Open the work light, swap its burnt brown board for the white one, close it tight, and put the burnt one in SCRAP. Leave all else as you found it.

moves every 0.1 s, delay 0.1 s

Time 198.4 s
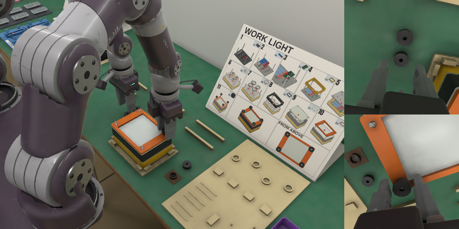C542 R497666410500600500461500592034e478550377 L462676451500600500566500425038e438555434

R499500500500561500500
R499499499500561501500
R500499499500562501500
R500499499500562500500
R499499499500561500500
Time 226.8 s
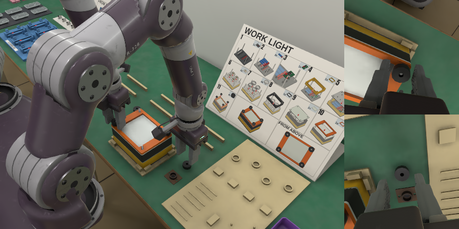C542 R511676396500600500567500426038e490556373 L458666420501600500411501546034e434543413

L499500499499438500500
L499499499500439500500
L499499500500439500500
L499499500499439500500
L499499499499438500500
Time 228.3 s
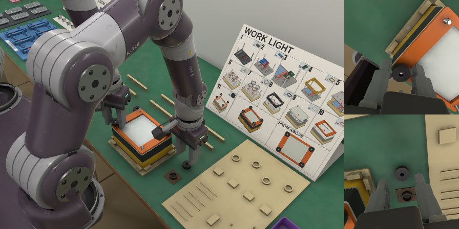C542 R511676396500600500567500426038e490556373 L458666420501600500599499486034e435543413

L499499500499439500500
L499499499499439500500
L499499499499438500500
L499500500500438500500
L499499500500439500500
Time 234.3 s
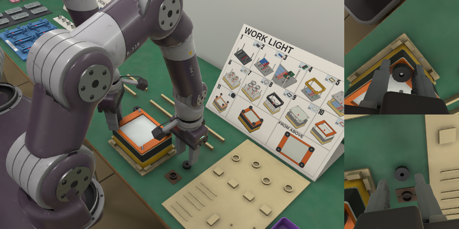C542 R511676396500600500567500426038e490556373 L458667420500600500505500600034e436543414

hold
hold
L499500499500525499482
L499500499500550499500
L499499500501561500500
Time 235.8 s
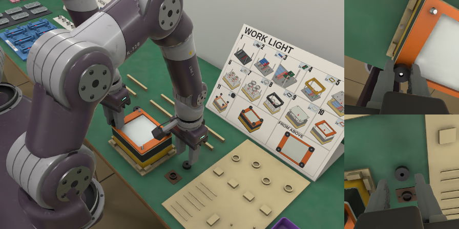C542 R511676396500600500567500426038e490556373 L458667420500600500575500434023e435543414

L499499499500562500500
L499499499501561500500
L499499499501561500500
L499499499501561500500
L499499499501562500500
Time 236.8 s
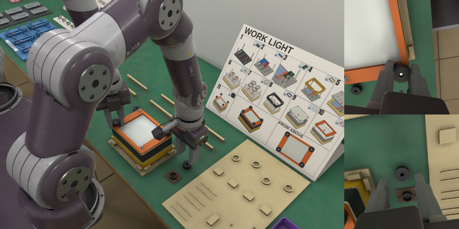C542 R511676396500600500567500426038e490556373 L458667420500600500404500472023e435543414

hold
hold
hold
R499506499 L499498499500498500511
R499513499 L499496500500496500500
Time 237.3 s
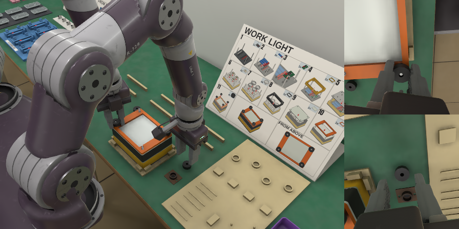C542 R511676396500600501567500426038e490556373 L458667420500600500410500456023e435543414

R499518499 L499488500500482500500
R500518500 L500482502499467500504
R500515500 L504481515499459500500
R499511499 L509483531500458500500
R499506500 L512490542500458501500
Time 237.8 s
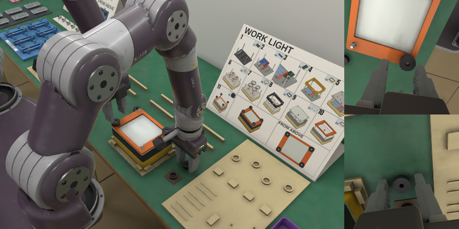C542 R511685396500600500567501426038e493562376 L459660425501600499441500420038e431540414

R499502500500500500478 L513496546500458501500
L513499548500458500500
L512500545501461500500
L507500528501475500500
L502500510
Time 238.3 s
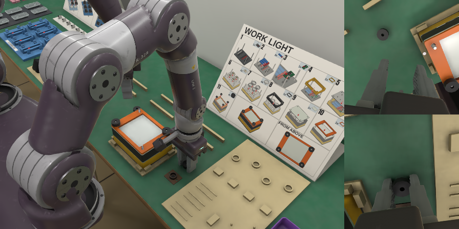C542 R511686396500600500567501426025e494564377 L466658448500600499509499400038e432542426

L500499501
hold
R500498499 L501501502501498500500
R500487500 L505509514501484500500
R499474500 L509518525500469500500
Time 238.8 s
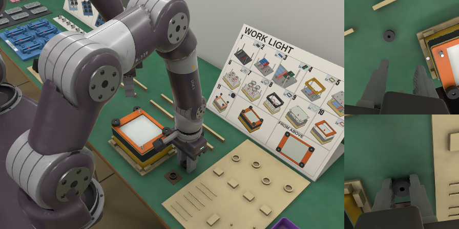C542 R511686396500600500567501426025e494564377 L466659450500600500516500401038e433543428

R499459500 L507528522500461500500
R498450499 L503535511501461500500
R491448499 L500532503501475499500
R481454499 L500524500501490499500
R468469500 L499513499
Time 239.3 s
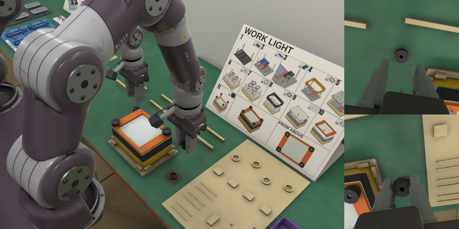C542 R509663396500600501567500425025e486548369 L469674457500600500566500425038e440555436

R458485500
R453495500
R453498500
R460499500
R469500499
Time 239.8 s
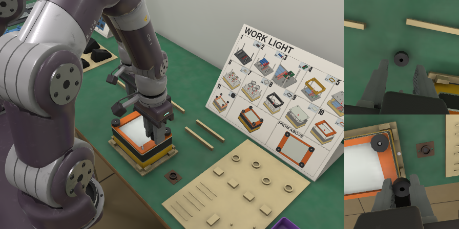C542 R487657397501600500567499425025e472539365 L469676457500600501566501425038e442558437

R483500499
R493500499
hold
hold
R498508498
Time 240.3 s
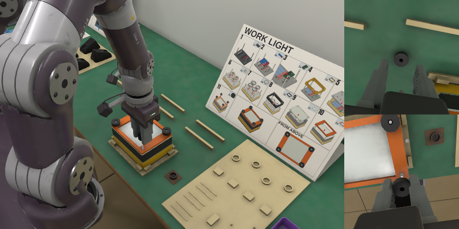C542 R481657397500600500567500425025e468539365 L469676457500600501566501425038e442558437

R496516497
R497517498
R499512499
R499506499
R499502499
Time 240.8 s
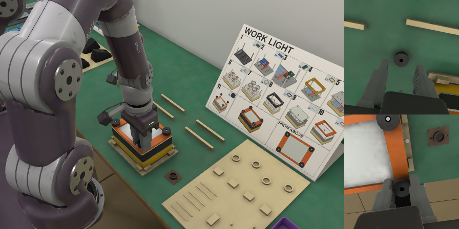C542 R481664396500600500567500426025e469542370 L469676457500600501566500425038e442558437

hold
hold
hold
R499500499500476500500
R500501499500451499500
R500502499500440499500
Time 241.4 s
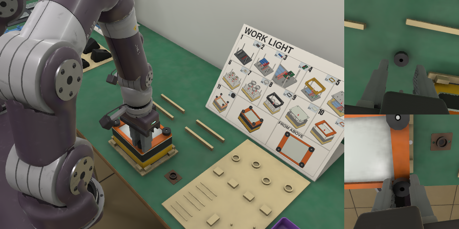C542 R480664396500600500582500443025e469543370 L469676457500600501566501425038e442558437

R499502499500439499500
R499501499500439499500
R500501499500439499500
R500500499500438499500
R499500500500438499500
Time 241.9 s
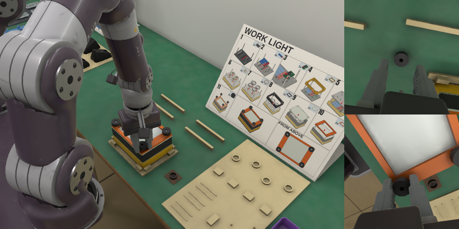C542 R481665396500600501588500548025e469544371 L469676457500600501566501425038e442558437

R499500500500438499500
R499500499500446499500
R499500499500486499500
R499500499500530500500
R499499499500553501490
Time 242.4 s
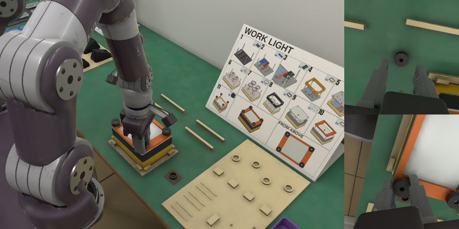C542 R481665396500600500548499588024e469544371 L469676457500600501566500425038e442558437

R499499499500559501500
R499499499500559501500
R499500499500558501500
R499500499501559501500
R499500499501559501500
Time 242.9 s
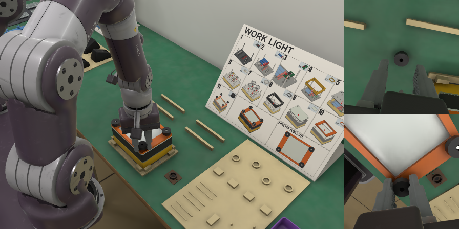C542 R481666396501600500599499511023e469544371 L469676457500600501566500425038e442558437

R499499499500559501500
R499499499500558501500
R499499499501558501500
R499499499501559501500
R499500499501559502500
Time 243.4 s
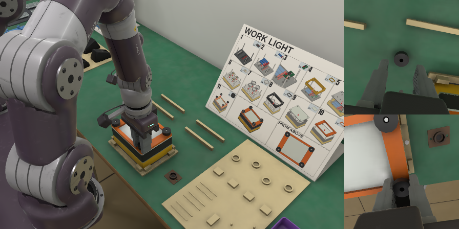C542 R481666396501600500557499418023e469544371 L469676457500600501566500425038e442558437

R499500499501559502500
R499499499501559501500
R499499499501559501500
R499499499501558501500
R499499499501558500500
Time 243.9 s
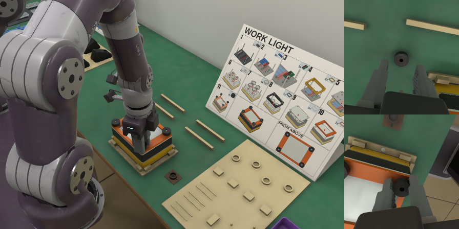C542 R481666396500600500455500411023e469544371 L469676457500600501566500425038e442558437

R499499499501559500500
R499499499501559500500
R499500500501558500500
R499500500501550500511
R499499499501510500500
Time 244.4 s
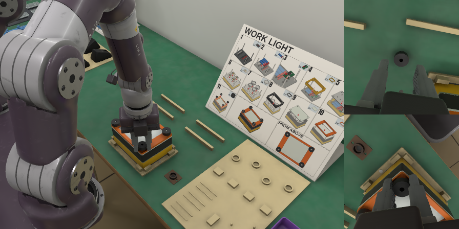C542 R481666396500600500400500504029e469544372 L469676457500600501566501425038e442558437

R499499499501466500500
R500499500500443500500
R500500500500438499500
R500499499500438499500
R499499499500438500500
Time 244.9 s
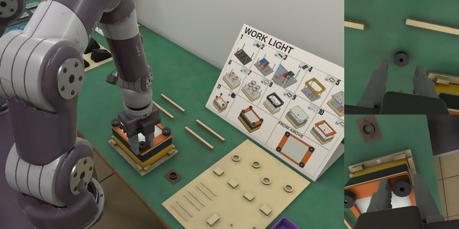C542 R481666396500600500434500425034e469544371 L469676457500600501566500425038e442558437

R499499499500439500500
R500500499500439499500
R500499499500438499500
R499499500500438500500
R499499499500439500500
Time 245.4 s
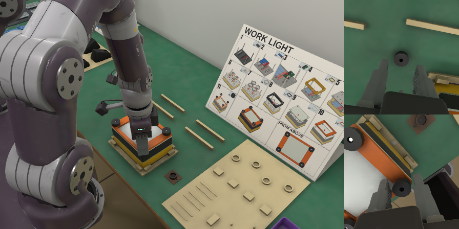C542 R480666396500600500529500404034e469544371 L469676457500600501566500425038e442558437

R500500499500439499500
R500500499500438499500
R499499499500439499500
R499499499500439499500
R500499499500439499500
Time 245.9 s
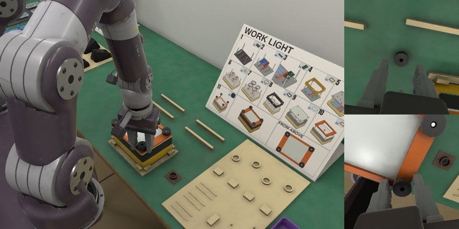C542 R480666396500600501600500495034e469544371 L469676457500600501566500425038e442558437

R500499499500438499500
R500499500500438499500
R499500500500439499500
R499500499499439499500
R499499499500439499500
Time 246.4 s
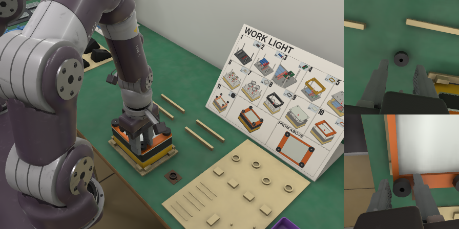C542 R480666396500600501557500582034e469544371 L469676457500600501566501425038e442558437

R500499499500439499500
R500499499500439499500
R500499499500438500500
R499499500500438500500
R499500499500443499500
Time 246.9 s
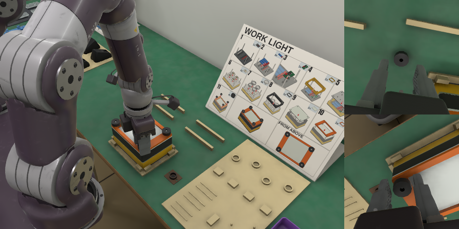C542 R481666396500600500450500587034e470544371 L469676457500600501566500425038e442558437

R499500499500464499500
R500499499500486500500
hold
hold
R499499500501526500482
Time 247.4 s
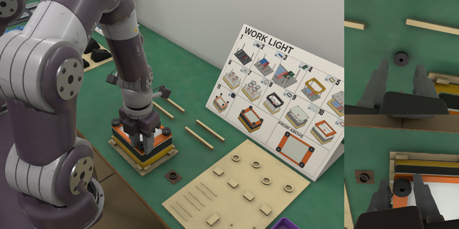C542 R481666396500600500418500557034e469544371 L469676457500600501566500425038e442558437

R499499500501550500500
R499500499500561501500
R500500499500561501500
R500500499500562501500
R500500499500562501500
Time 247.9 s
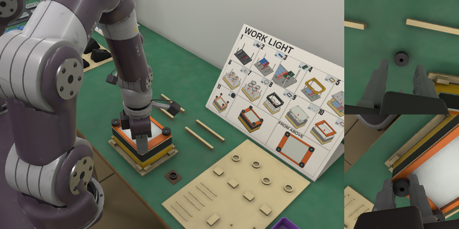C542 R480666396500600500495500600024e469544371 L469676457500600501566500425038e442558437

R500500499500562501490
R500500499500561501500
R499500499500561500500
R499500499500561500500
R499500499501562501500
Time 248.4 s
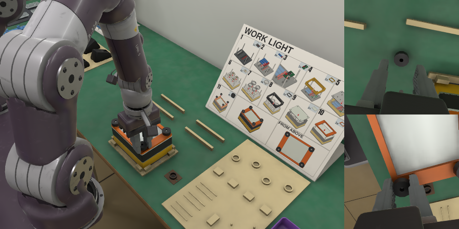C542 R480666396500600500593500538023e469544372 L469676457500600501566501425038e442558437

R500500499501562501500
R500500499500562501500
R499500499500561501500
R499500499500561501500
R499500499501561501500
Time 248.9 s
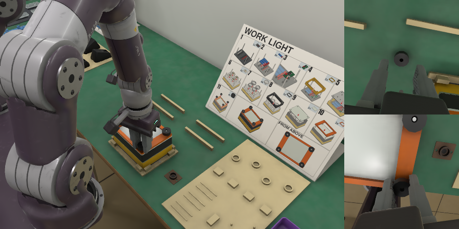C542 R481666396501600500581499441023e469544372 L469676457500600501566500425038e442558437

R499500499501562501500
R499500499501562501500
R499500499501562501500
R499500499501561502500
R499500499501561501500
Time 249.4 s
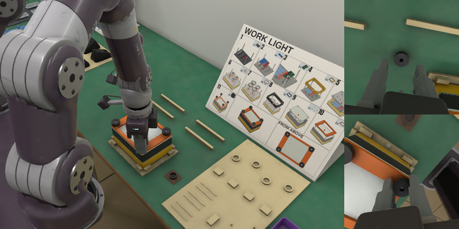C542 R481666396501600499482499402023e469544372 L469676457500600501566500425038e442558437

R499500499501562501500
R499500499501562500500
R499500499501561500500
R500500499501561500500
R500500499501553500511
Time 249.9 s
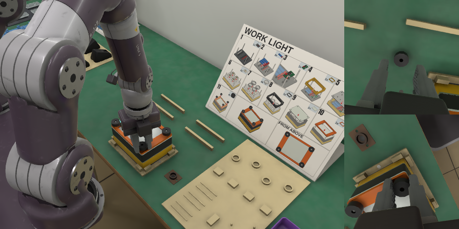C542 R480666396500600500401500484023e470544372 L469676457500600501566500425038e442558437

R500500499501512500500
R500499500500467500500
R499499500500443499500
R499499500500438499500
R499499499500438499500
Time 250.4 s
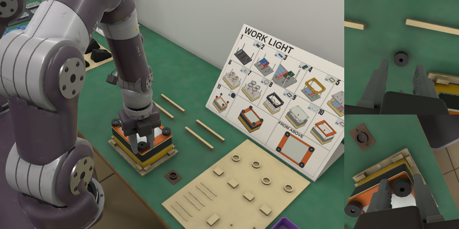C542 R480666396500600500413500451034e470544372 L469676457500600501566501425038e442558437

R500499499500438500500
R500499499500439500500
R500499499500439500500
R499500499500438499500
R499500499500438499500
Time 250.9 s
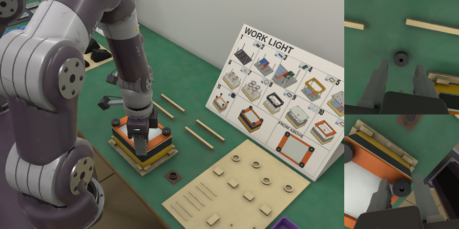C542 R481666396500600500506500400034e470544372 L469676457500600501566501425038e442558437

R499499500500439500500
R500499500500439500500
R500499499500439499500
R500499499500439499500
R499499499500438499500
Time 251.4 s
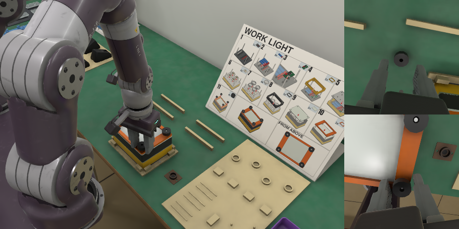C542 R480666396500600500593500462034e470544372 L469676457500600501566500425038e442558437

R499500499500438499500
R499500499500439499500
R500499499500439499500
R500499499500438499500
R500499499500438499500
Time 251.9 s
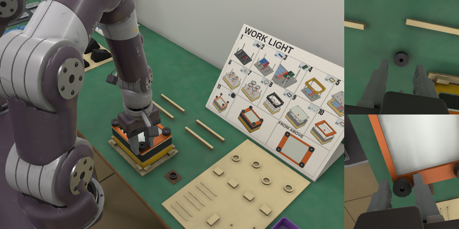C542 R480666396500600500574500567034e470544371 L469676457500600501566500425038e442558437

R499499499500439499500
R499499499500439499500
R500500499500439499500
R500500500500439499500
R499499500500439500500
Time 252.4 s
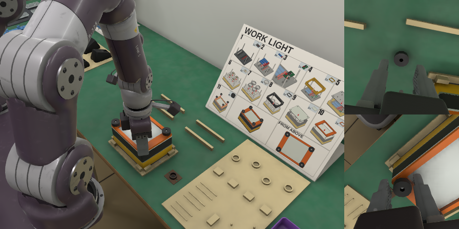C542 R481666396500600500471500596034e470544371 L469676457500600501566500425038e442558437

R499499499500447500482
R500499499500488500500
R500500499500533500500
R500500499500557500500
R500500499500562500491
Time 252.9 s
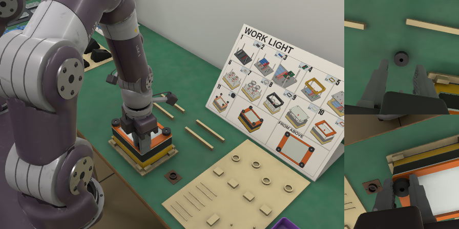C542 R480666396500600500452500588023e470544371 L469676457500600501566500425038e442558437

R500500499500562501500
R500500499500562501500
R499500499500562501500
R499500499500561501500
R499500499501561501500
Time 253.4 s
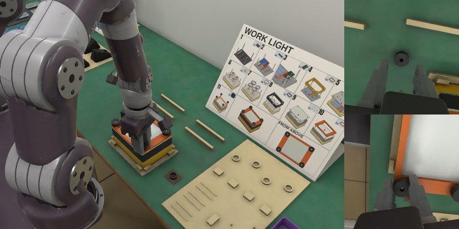C542 R481666396500600500559500581023e470544372 L469676457500600501566500425038e442558437

R499500499501562501500
R499500499501562501500
R499500499500561501500
R499500499500561501500
R499500499501561501500
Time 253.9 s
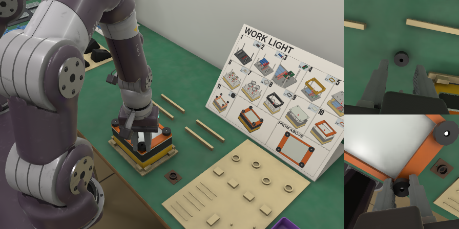C542 R481666396501600500598499482023e470544372 L469676457500600501566500425038e442558437

R499500499501562501500
R499500499501562501500
R499500499501562501500
R499500499501561501500
R499500499502561501500
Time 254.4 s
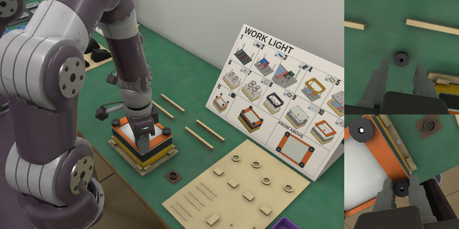C542 R481666396501600499516499401023e469544372 L469676457500600501566500425038e442558437

R499500499502562501500
R499500499502562501500
R499500499501561501500
R499500499501561501500
R499500499501562501500
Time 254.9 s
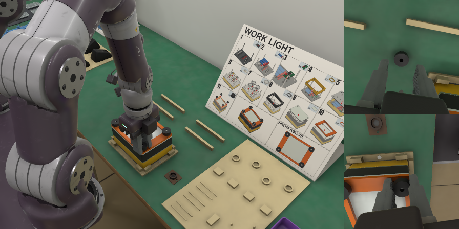C542 R481666396500600500425500434023e470544372 L469676457500600501566500425038e442558437

R499500499501562501500
R499500499500557501500
R499500499500536500500
R499500499500514500500
hold
